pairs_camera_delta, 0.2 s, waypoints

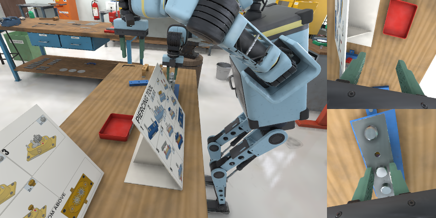R 46 -183 1035, -5 83 56, 99 11 -7, 30. L -116 -206 685, -4 83 56, -99 -10 8, 57. Base. Camera 1380, 5 -83 -56

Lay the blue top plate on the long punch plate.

R: position x=+0 y=-16 z=-11 rotation rx=+0.0 ry=+0.2 rz=+0.1 | base forward=+0 left=+0 turn_left=+0.0
